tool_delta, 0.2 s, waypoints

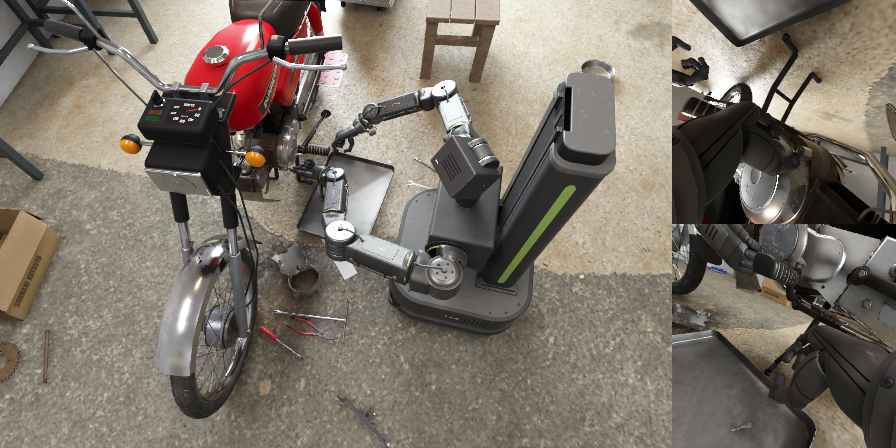R -84 1389 1080, -26 86 -43, -95 -31 -3, 9, tips 15 24 90, 15 55 91, 5 36 62, -8 33 56, -18 33 50. L -249 1271 920, -98 -5 20, -12 -64 -76, 14, tips 13 -20 105, 13 -58 106, 5 -36 62, -8 -34 55, -18 -33 50. Base. Camera 1551, -7 88 47, 100 7 0

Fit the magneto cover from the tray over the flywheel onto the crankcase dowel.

R499492521516494483499t500500500i500500500m500500500l500500500 L500500500500500500499t501501500i500500500m500500500r500500500l500500501 B500500500
